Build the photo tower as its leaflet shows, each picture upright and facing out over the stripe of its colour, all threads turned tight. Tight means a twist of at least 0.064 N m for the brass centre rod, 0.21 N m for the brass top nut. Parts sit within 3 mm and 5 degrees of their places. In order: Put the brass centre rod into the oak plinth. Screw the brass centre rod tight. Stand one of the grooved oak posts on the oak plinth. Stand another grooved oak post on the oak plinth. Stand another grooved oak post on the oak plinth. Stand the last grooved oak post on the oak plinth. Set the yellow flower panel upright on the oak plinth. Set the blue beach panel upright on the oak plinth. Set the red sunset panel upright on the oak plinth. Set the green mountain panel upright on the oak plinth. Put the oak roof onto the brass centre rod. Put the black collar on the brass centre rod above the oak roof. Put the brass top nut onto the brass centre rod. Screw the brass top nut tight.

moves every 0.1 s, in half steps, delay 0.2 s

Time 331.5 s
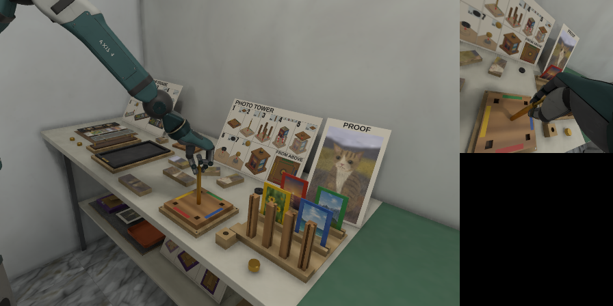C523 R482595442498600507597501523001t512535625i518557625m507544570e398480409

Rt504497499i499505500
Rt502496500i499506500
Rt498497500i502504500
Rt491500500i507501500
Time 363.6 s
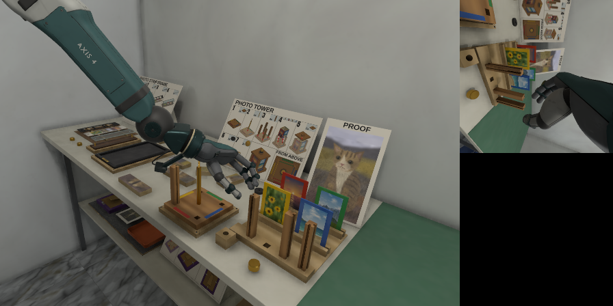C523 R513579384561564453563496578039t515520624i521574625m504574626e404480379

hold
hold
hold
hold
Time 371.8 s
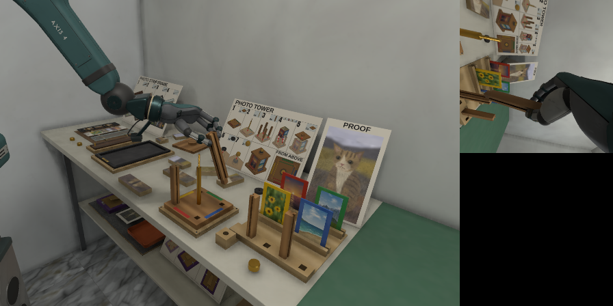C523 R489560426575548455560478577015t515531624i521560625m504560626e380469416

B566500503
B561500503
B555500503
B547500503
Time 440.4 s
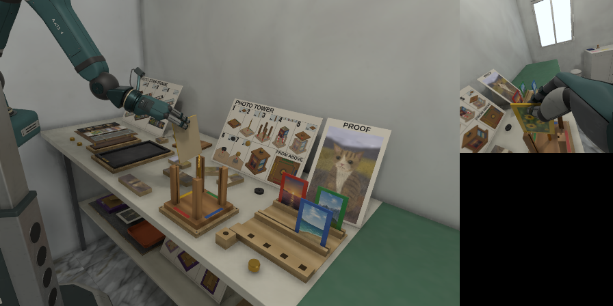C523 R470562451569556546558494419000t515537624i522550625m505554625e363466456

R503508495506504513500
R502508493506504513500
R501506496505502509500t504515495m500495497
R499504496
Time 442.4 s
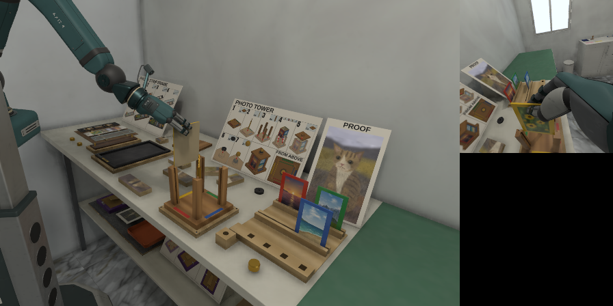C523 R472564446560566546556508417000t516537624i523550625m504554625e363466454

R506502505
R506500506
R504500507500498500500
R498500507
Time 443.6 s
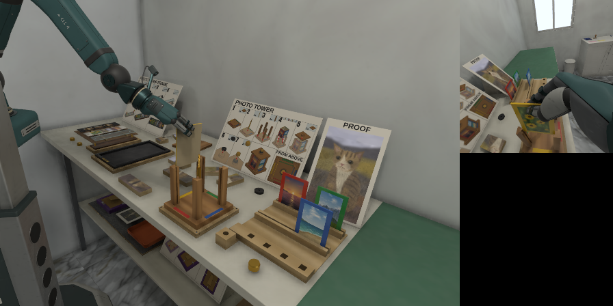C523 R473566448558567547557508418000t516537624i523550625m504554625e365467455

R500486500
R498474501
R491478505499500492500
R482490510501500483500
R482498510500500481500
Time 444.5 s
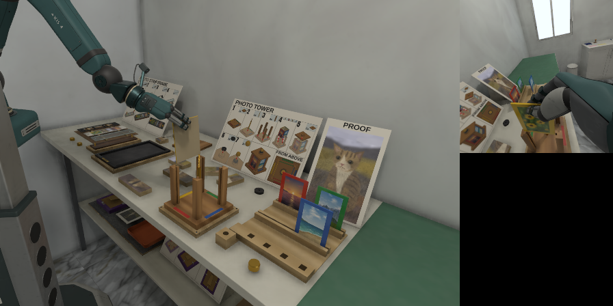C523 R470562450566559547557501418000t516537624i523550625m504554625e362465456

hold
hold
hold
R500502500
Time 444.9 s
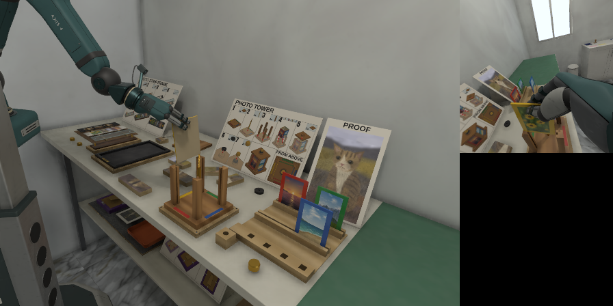C523 R470562450566558547557501418000t516537624i523550625m504554625e362465456

R500506500
R501510502
R498510501
R497506499t504515495i497488495m500496498
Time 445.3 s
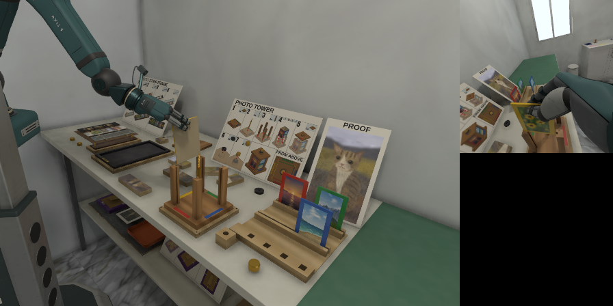C523 R470563450566558547557501418000t516537624i523550625m504554625e363466456

R496502495
R494500494500502500500
R496500493
R500500494
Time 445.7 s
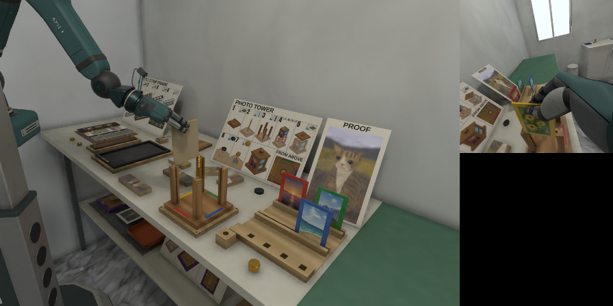C523 R469564449567558546557501418000t516537624i520551626m504553625e363466455

R505500494
R506500494
R501500491500502500500
R495500491
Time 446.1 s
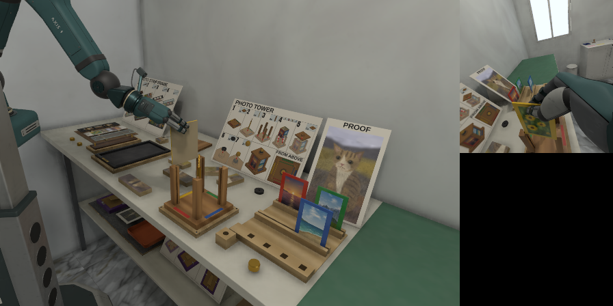C523 R470564448567559546556501417000t516537624i520551626m504553625e363466455

R494498494
R499498498497498505500
R506500505495496510500
R509500508495494512500
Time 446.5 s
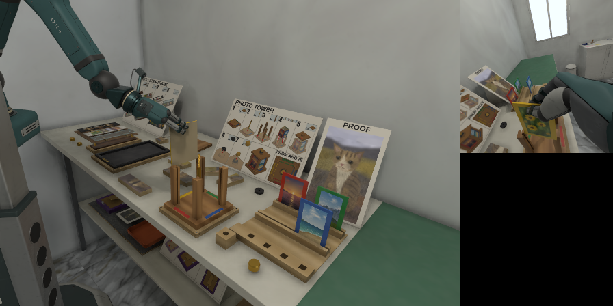C523 R469564447565561545556501417000t516537624i520551626m504553625e363466455

R509500508495494510500
R506502506
R506502505
R508500504
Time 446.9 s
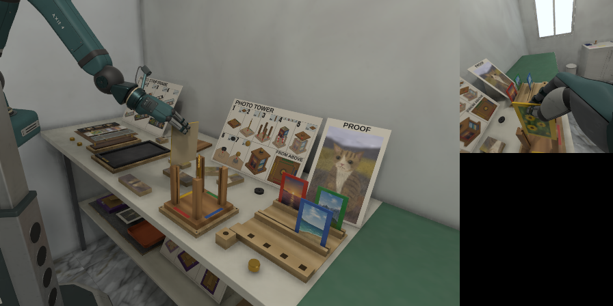C523 R471565448560565546559502419000t516537624i520551626m504553625e363466455

R506500506500498500500t503515495i500488495m500498499
R501500508
R495500506
R495500504
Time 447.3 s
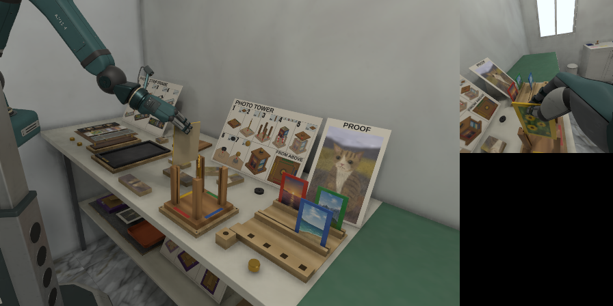C523 R472565450560565546560502420000t516537624i521551626m504553625e363466455

R497502503
R501504502
R504506499
hold
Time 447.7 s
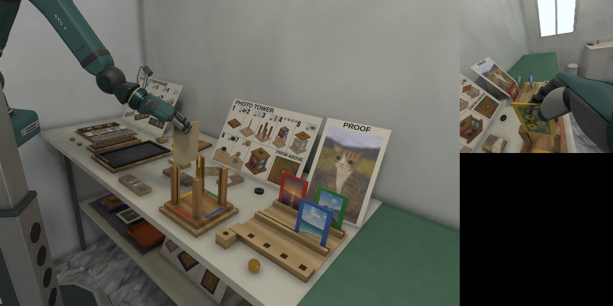C523 R471565450560565546560502420000t516537624i521551626m504553625e363466455

hold
hold
R500486500
R498476501499500498500
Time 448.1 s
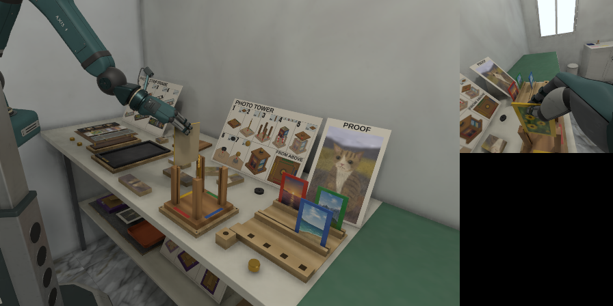C523 R471566450560565546560502420000t516537624i521551626m504553625e364467455

R492480502501502489500
R488492502502504480500
R490500503504504480500
R492502502501502485500
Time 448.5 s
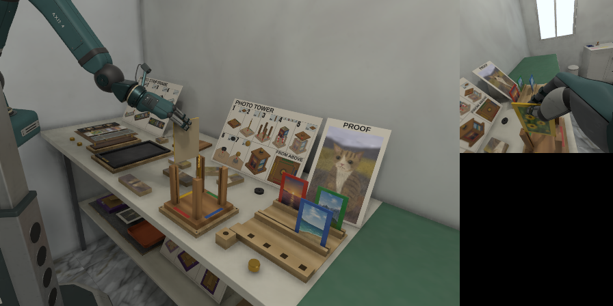C523 R470562450565560546559498419000t516537624i521551626m504553625e362466456

R496500501499500492500
R498498501
hold
R500500500502500499500
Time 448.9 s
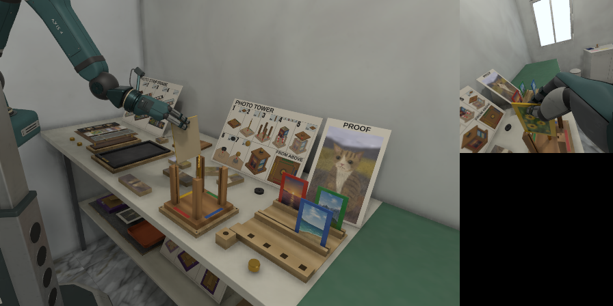C523 R470562450570555546558495419000t516537624i521551626m504553625e363466455

hold
hold
hold
hold
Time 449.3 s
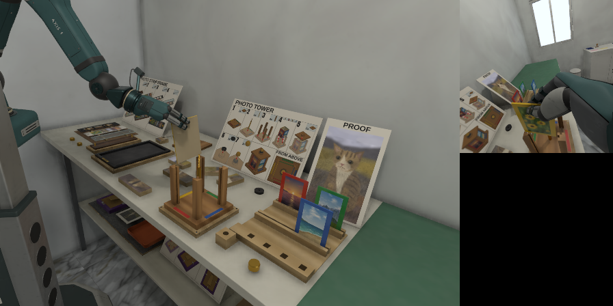C523 R470562450570555546558495418000t516537624i521551626m504553625e363466455

Rt502515495
R500500500
R500504500
R501510502501500502500
R501512502
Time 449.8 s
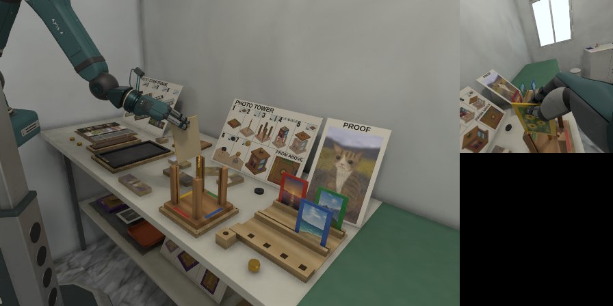C523 R470562450570555546558495418000t515538624i521550626m504553625e363466455

R497508499
R497504497
R494502495
R494500494500502500500
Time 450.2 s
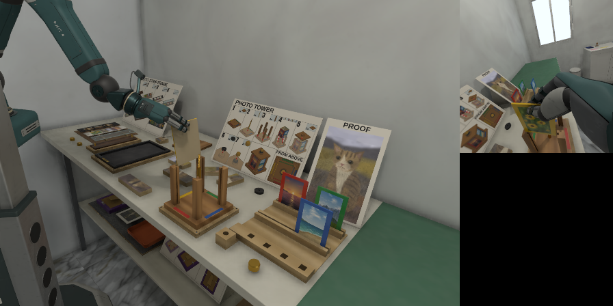C523 R469564450569555546558496418000t515538624i521550626m504553625e364467455

R498500492
R502500493
R506500494
R504500492
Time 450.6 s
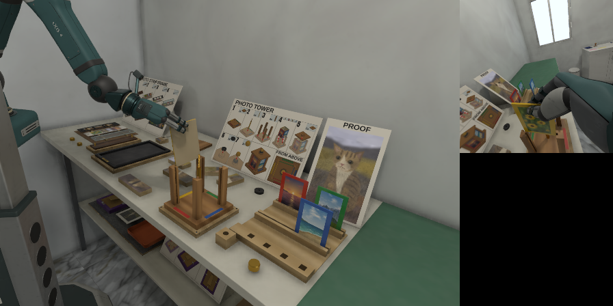C523 R469564449570555545557496418000t515538624i521551626m504553625e364467455

R498500492500502500500
R493498492
R494498495499500503500
R499500503495496506500
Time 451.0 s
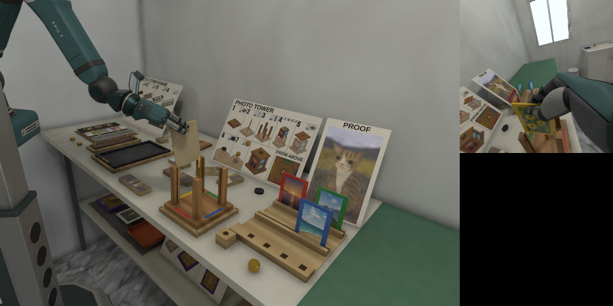C523 R469564447570555545556496417000t515538624i521550626m504553625e364467454

R503500510494494506500
R506500511492494507500
R506500511494494506500
R504502507495496506500
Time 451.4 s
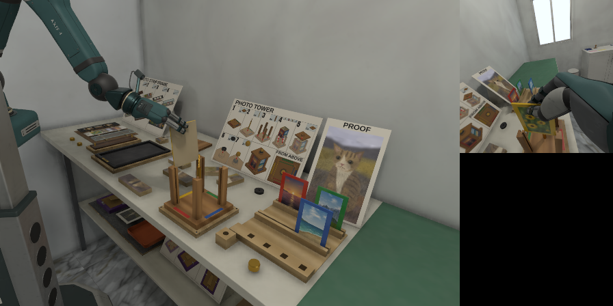C523 R469564449566561544559494420000t515538624i521550626m504553625e363466455

R504502505499498503500
R506502506
R506500506
R502500506500498500500
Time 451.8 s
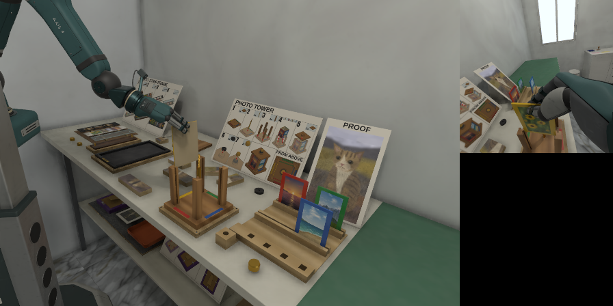C523 R470565450564562545561495421000t515538624i521550626m504553625e364467455

R495500506
R494500506
hold
R501504502
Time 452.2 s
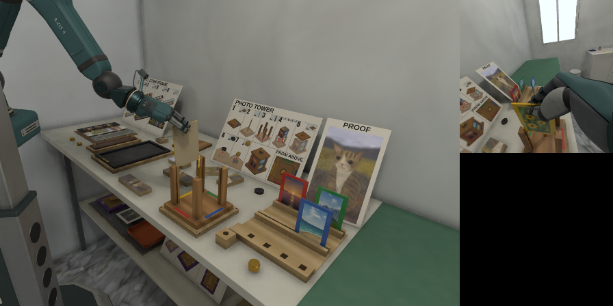C523 R470565451564562545561495421000t515538624i521550626m504553625e364466456

R504508499
hold
hold
hold
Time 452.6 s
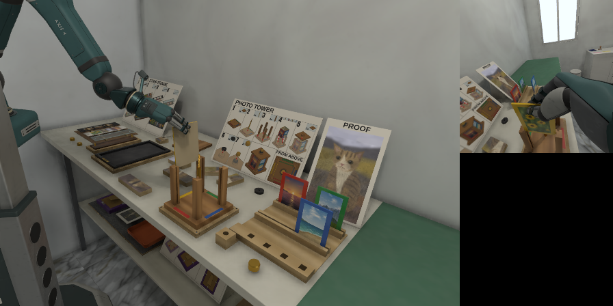C523 R470566451564562545561495421000t515538624i521550626m504553625e365467456

R503514495503502503500
R506532492506504506500
R508542491509506508500
R506546494508504506500
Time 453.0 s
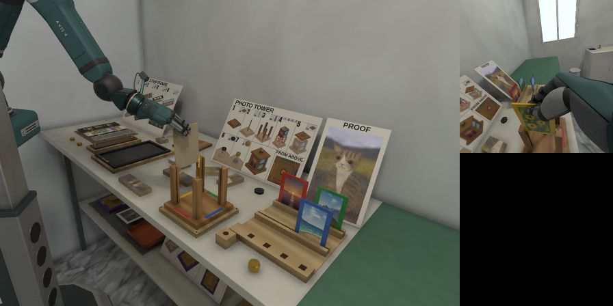C523 R471570450563563546560499420000t515538624i521550626m504553625e367468455

R503554495504502505500t503516494i498488495
R501562497501502502500
R501568497
R500568500
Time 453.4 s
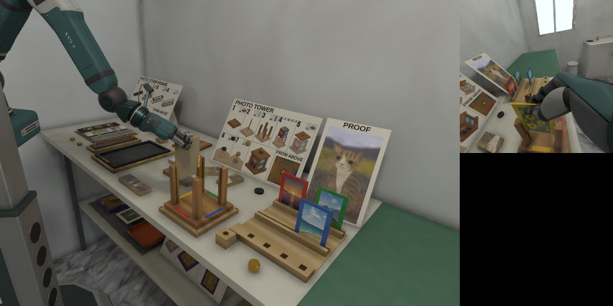C523 R472582450562563547558503419000t515538624i520551626m504554625e375474454

R497560499
R497548499
R499534498
R500524500
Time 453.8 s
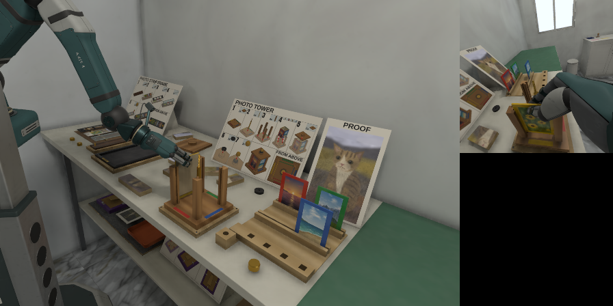C523 R472594450562563546558503419000t514538624i520551626m504554625e383482453

hold
hold
hold
hold
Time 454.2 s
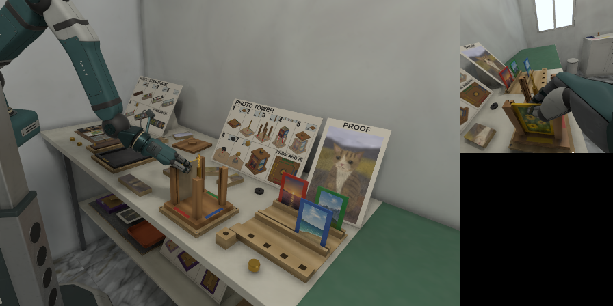C523 R472596450562563546558502419000t515538624i520551626m504554625e385484452

R500502500500500500500t502508498i500494498m500498500
Rt499500500i500499500m500499500
Rt500498500i500502500m500502500
Rt500496499i499505500m500504499
Rt500492500i499512500m500509500
Rt501492500i501515499
R500498500t501496500i502511498m500505500
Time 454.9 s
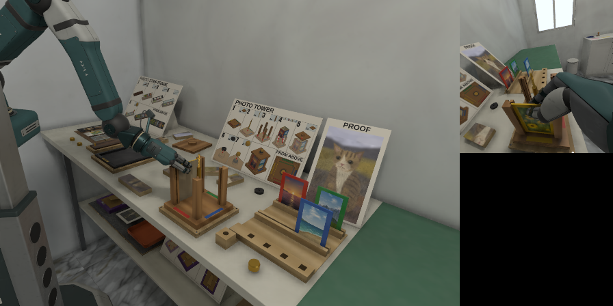C523 R472596450562563546558503419008t514533624i519554627m504558625e385485452

Rt501501500i502504499
R500488500i501499500
R500470500t500502500
R500446500t500498500i500502500m500503500
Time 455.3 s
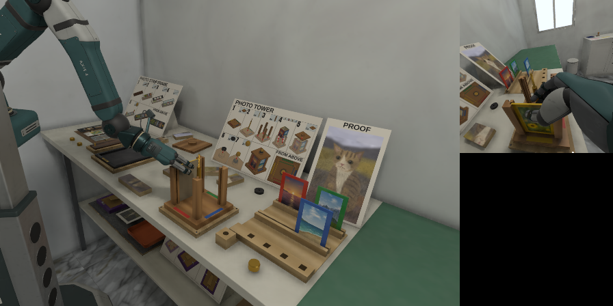C523 R472595450562563546558502419018t515530624i521563625m504563625e384484452

R500426500
R506426498492496501500
R518442496480488502500
R528464495472482505500
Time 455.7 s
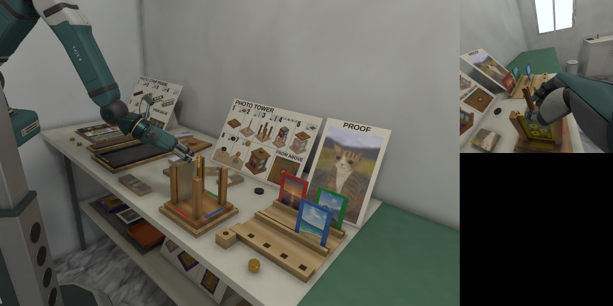C523 R472581449561565545560499420023t515528624i521566625m504566625e376475454

R530480497468480504500
R530490495468480504500
R528494495470482503500
R530498495470482503500
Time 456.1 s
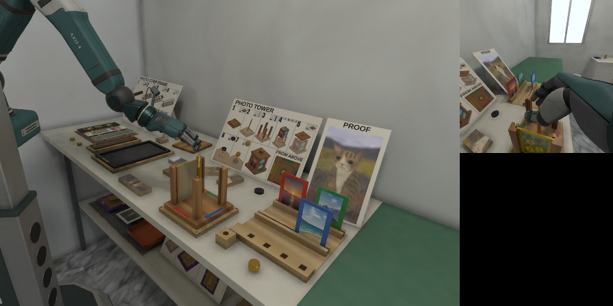C523 R478577448554575538570486430023t515528624i521566625m504566625e375474454

R530500495468480504500
R530502495468480504500
R528502495470480503500
R529502497470480503500
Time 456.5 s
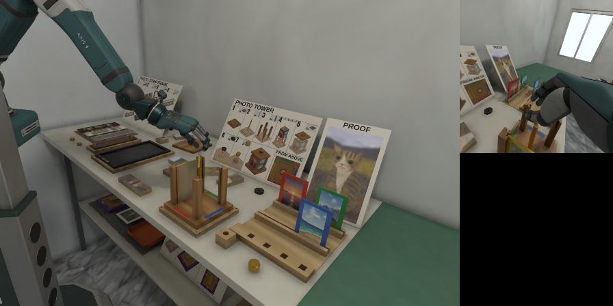C523 R484578447547584527579473445023t515528624i521566625m504566625e377476454

R529500497470480503500
R528502495469480501500
R526502496469480501500
R528502495468480504500
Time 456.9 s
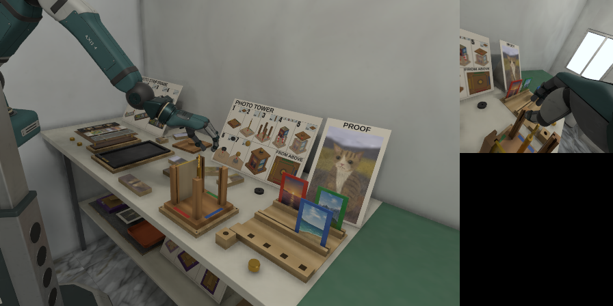C523 R490578445542590513586464464023t515528624i521566625m504566625e380479454

R528502495468480504500
R526504496470482503500
R527504498470482503500
R527504498469480501500
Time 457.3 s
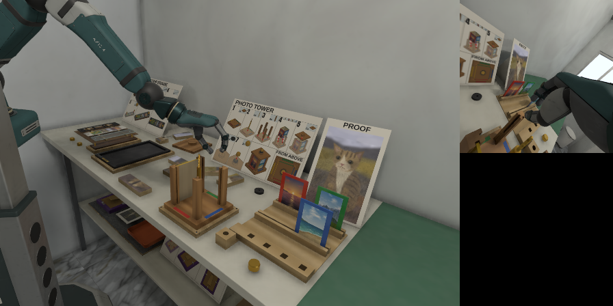C523 R495579444539592497591461486023t515528624i521566625m504566625e383482454

R527504498467480502500
R526504496467480502500
R528502495470482503500
R526504496470482503500
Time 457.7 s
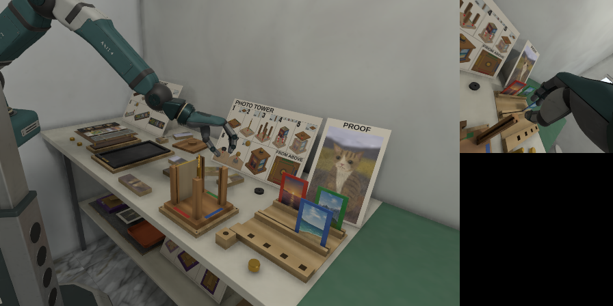C523 R501580443539590481592462509023t515528624i521566625m504566625e387486454

R527504498469480501500
R527506498467480502500
R526504496467482502500
R526504496469482501500
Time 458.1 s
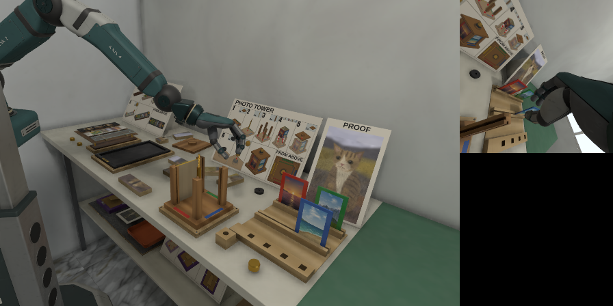C523 R507581441541585467590468530023t515528624i521566625m504566625e390490454

R526504496469482501500
R526506496468482504500
R526506496468482504500
R526506496467482502500
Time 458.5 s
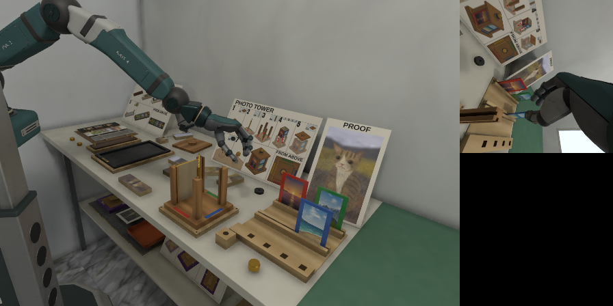C523 R513582440546575452584481550023t515528624i521566625m504566625e393495454

R524506497469482501500
R522504497471484501500
R518504496477488501500
R510502499485492500500
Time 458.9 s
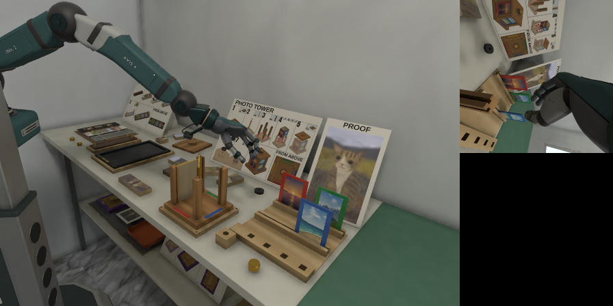C523 R518582439551565444578492562023t515528624i521566625m504566625e396500455

hold
hold
R500500500
hold
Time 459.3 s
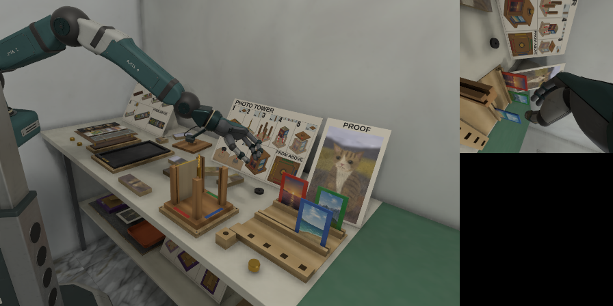C523 R520582438553561441576497565023t515528624i521566625m504566625e397501455

B500500504
B500500517
B500500534
R499498504 B500500550
B500500561
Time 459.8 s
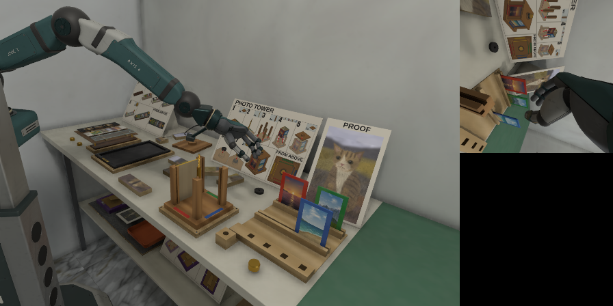C523 R520582448556562444573497569023t515528624i521566625m504566625e396502458

B500500568
R500500500500500500500 B500500568
B500500562
B500500551
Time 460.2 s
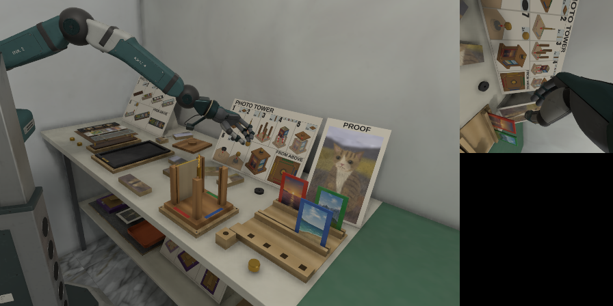C523 R515582489566562457557497582023t515528624i521566625m504566625e393501472

R499500498 B500500537
B500500519
R501500497 B496500504
R501500497 B487500495
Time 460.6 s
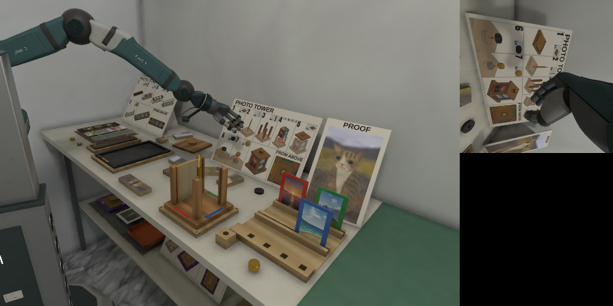C523 R510582506570561463549497587023t515528624i521566625m504566625e389501480

B476500492
B464500490
B454501488
B446501486
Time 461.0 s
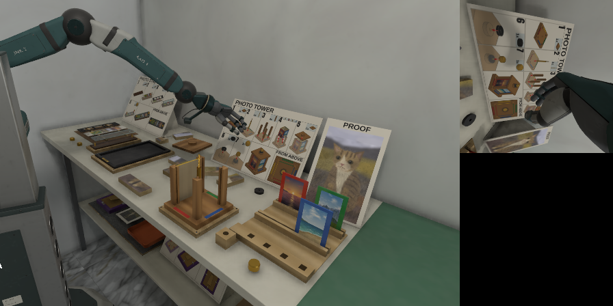C523 R517582492569561462551497586023t515528624i521566625m504566625e394501470

B439501485
B434501484
B432501483
B432501483
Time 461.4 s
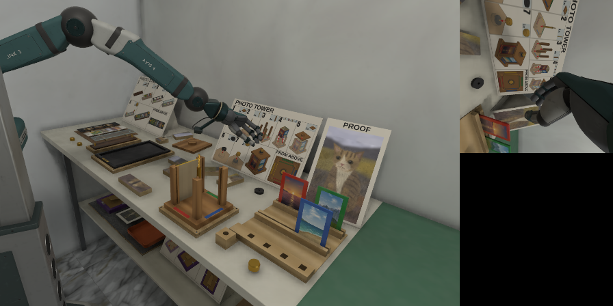C523 R529582464567561459554497584023t515528624i521566625m504566625e406501445

B434501483
B438501484
B444501486
B452501488
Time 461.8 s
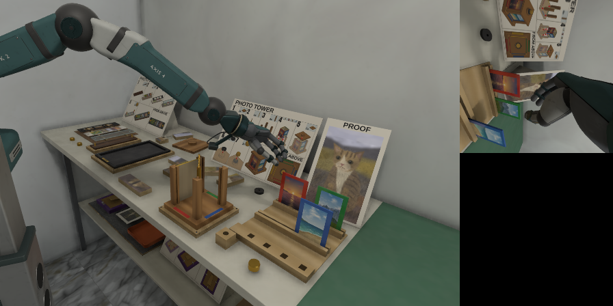C523 R543582425565562455559497581023t515528624i521566625m504566625e419501416

B462500491
B473500494
B485500496
hold
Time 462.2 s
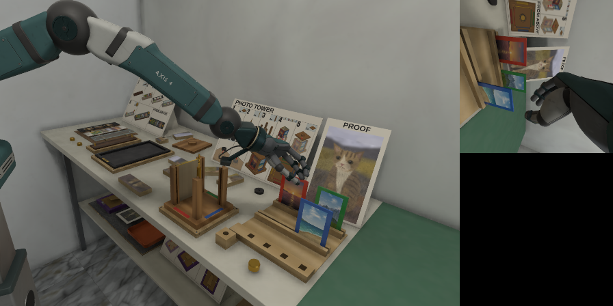C523 R549582407564562454561496579023t515528624i521566625m504566625e425501398

hold
hold
hold
hold
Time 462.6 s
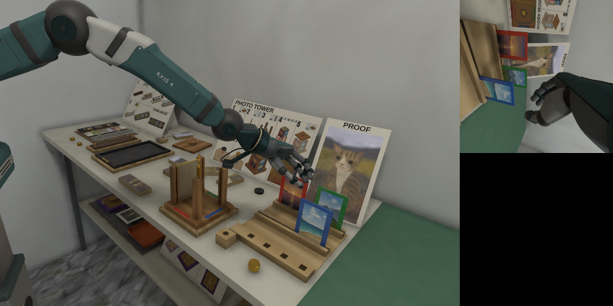C523 R549582406564561454561497579023t515528624i521566625m504566625e426501397

hold
hold
R513516502
R527534506
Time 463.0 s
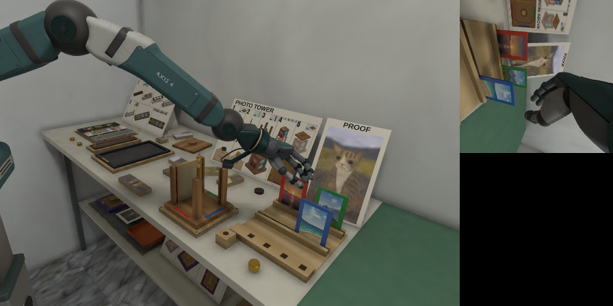C523 R550582406564561454561497579023t515528624i521566625m504566625e426501397

R543554511
R551564515503500501500
R542564512
R526556509
